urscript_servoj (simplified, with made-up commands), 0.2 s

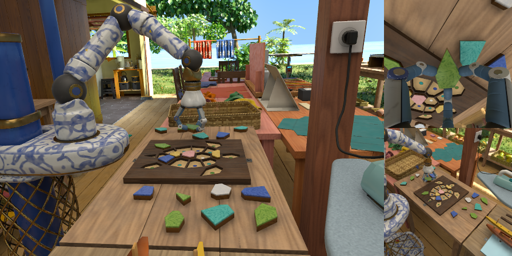R joints -52 40 -59 109 42 56 -33, 488 60 58, -1 0 -100, 99 12 -1, 44, tips 0 -30 133, 26 15 133, -26 15 132. Torso joints 506. Base. Camera 579 -893 348, -10 95 -28, 99 9 -4
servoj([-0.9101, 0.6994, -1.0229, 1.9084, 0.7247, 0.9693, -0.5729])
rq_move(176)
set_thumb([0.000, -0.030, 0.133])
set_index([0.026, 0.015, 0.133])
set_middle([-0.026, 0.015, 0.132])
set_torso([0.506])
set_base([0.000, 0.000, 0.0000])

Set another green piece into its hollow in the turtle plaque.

servoj([-0.7317, 0.7942, -0.9727, 1.7327, 0.7449, 1.0362, -0.6822])
rq_move(203)
set_thumb([0.000, -0.026, 0.130])
set_index([0.019, 0.011, 0.130])
set_middle([-0.020, 0.012, 0.129])
set_base([0.000, 0.000, -0.0002])
